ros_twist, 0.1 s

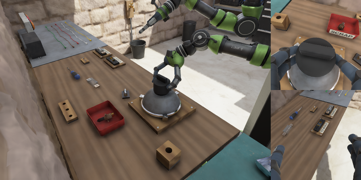R 530 -431 283, 62 -44 -65, -57 -82 0, 126, tips 0 -75 146, 12 74 147, -12 74 147. L 560 -65 148, 60 41 -69, 56 -83 0, 65, tips 0 42 145, 12 -41 146, -12 -41 147. Camera 782 540 589, -13 -79 -59, -98 21 -7

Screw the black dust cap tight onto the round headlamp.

right_twist: {linear: {x: 0.000, y: 0.000, z: 0.000}, angular: {x: 0.00, y: 0.00, z: 0.00}}
right_gripper: {position: 0.126}
right_thumb: {thumb_x: 0.000, thumb_y: 0.000, thumb_z: 0.000}
right_index: {index_x: 0.000, index_y: 0.000, index_z: 0.000}
right_middle: {middle_x: 0.000, middle_y: 0.000, middle_z: 0.000}
left_twist: {linear: {x: 0.010, y: -0.008, z: -0.010}, angular: {x: 0.00, y: 0.00, z: 0.00}}
left_gripper: {position: 0.051}
left_thumb: {thumb_x: 0.000, thumb_y: 0.000, thumb_z: 0.000}
left_index: {index_x: 0.000, index_y: 0.000, index_z: 0.000}
left_middle: {middle_x: 0.000, middle_y: 0.000, middle_z: 0.000}
